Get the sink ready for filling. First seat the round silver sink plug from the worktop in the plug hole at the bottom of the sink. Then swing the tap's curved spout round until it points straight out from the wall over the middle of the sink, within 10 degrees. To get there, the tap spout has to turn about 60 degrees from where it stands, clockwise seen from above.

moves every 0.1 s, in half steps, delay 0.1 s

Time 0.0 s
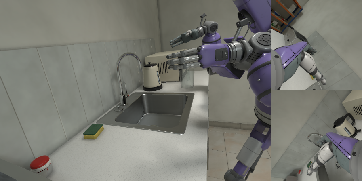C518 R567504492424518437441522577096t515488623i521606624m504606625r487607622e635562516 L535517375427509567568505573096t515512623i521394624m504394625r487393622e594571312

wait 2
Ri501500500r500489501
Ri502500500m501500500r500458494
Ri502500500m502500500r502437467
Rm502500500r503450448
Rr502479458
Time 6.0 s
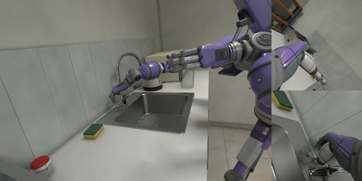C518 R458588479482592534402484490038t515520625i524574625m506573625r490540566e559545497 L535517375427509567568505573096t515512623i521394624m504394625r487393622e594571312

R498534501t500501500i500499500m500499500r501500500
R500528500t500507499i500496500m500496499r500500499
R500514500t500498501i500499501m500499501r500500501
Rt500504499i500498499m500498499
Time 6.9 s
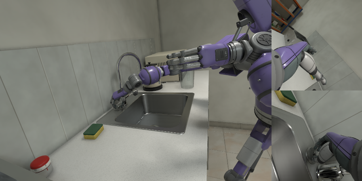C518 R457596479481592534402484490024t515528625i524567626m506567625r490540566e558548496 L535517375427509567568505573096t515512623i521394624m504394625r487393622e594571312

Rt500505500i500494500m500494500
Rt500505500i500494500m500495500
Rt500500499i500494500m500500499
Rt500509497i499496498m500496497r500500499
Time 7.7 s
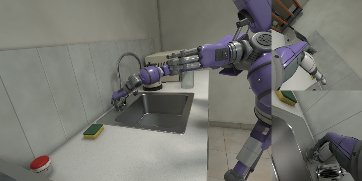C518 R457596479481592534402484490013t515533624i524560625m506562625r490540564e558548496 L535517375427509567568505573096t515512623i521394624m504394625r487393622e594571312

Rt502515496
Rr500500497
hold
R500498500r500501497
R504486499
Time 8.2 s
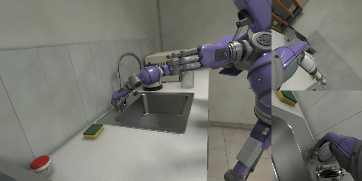C518 R457596479481592534402484490013t515533624i524560626m506562625r490540559e558548496 L535517375427509567568505573096t515512623i521394624m504394625r487393622e594571312

R507468497
R521446494500504500500r500501498
R538434492500510500500
R559448492500522500500t501516495i498492497m500492497r500501499
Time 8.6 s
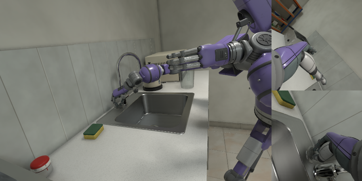C518 R459590479482592535402484491013t516533624i524560626m506562625r490542557e559546497 L535517375427509567568505573096t515512623i521394624m504394625r487393622e594571312

R574476493500532500500t501518494i498491497m500491497r500501500
R581496493500538500500t501520493i498490496m499490496
R581504495500540500500t502521492
R582510497501540497500i498490496
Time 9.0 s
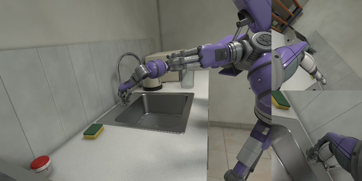C518 R473583477488592537402483510012t516533624i524560625m506561625r490543556e564543502 L535517375427509567568505573096t515512623i521394624m504394625r487393622e594571312

R582516497501540497500
R581526495499540498500
R580540495500540500500
R571560496501538497500
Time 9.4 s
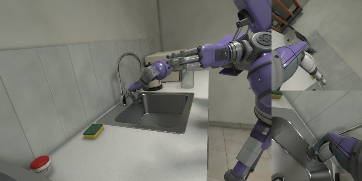C518 R490586476499592539409483537011t516534624i524560625m505561625r490543556e566544504 L535517375427509567568505573096t515512623i521394624m504394625r487393622e594571312

R565580497501536497500e495520491
R551594498499528498500t500520492
R538602498500522500500t500517494i498491497m501492497
R529606498502518499500t500515495i498492497m501493497r500500499
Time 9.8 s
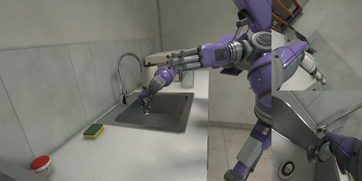C518 R504601476508592538420484558011t516534624i524560625m505561625r490543556e565548503 L535517375427509567568506573096t515512623i521394624m504394625r487393622e594571312

R520596497500514500500t500515495
R513572499499508498500t500514496i498493498
R509546501500504500500m500493498
R504522500500502500500t500517494i499492497m500492497
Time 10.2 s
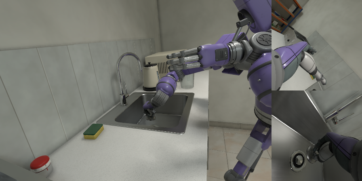C518 R509621476513592537426484566012t516533624i524560625m506561625r490543555e564556499 L535517375427509567568505573096t515512623i521394624m504394625r487393622e594571312

R502510499t500515495m500493498
R500504500i499493497
Ri498493498
R500500500
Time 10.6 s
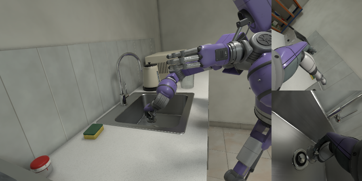C518 R509624476513592537427484566012t515533624i524559625m507562626r490543555e564557498 L535517375427509567568505573096t515512623i521394624m504394625r487393622e594571312

hold
R499500498
R501512497
R501528497
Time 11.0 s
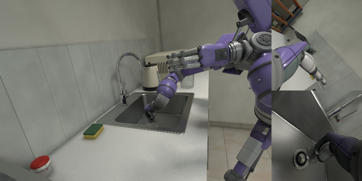C518 R509624475513592537427484566013t515533624i524560625m507562626r490543555e564557498 L535517375427509567568505573096t515512623i521394624m504394625r487393622e594571312

R503544497
R505554496
R503550497
R501540497
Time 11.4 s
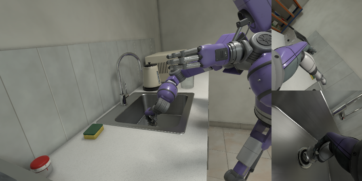C518 R510632475513592537427484566013t515533624i524560625m507562626r490543555e563561496 L535517375427509567568505573096t515512623i521394624m504394625r487393622e594571312

R502530499
R502528499
R500524500
R500520500
